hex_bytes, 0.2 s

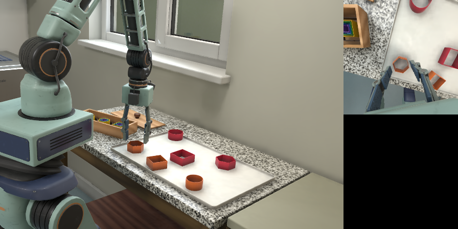R -95 496 1266, 0 100 0, 97 0 -25, 63. Base. Camera 557, 2 31 95, 100 -6 0

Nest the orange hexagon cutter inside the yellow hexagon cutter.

8187FC87A8008008008B9800800800
